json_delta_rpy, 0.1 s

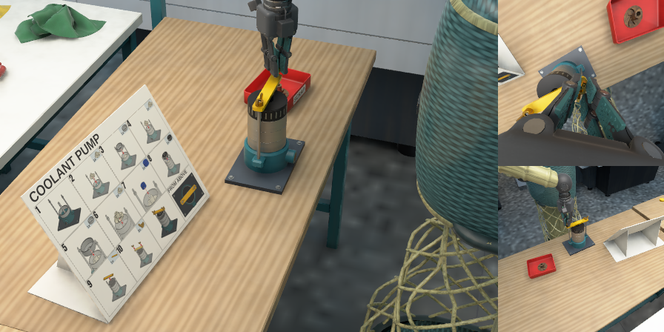R 544 -127 243, 0 -1 -100, -71 -71 1, 12. Camera 122 1357 1131, 25 -75 -61, -95 -31 0

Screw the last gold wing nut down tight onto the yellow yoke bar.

{"arm": {"position": {"x": 0.3, "y": -0.6, "z": -2.6}, "grip": 0.00}}
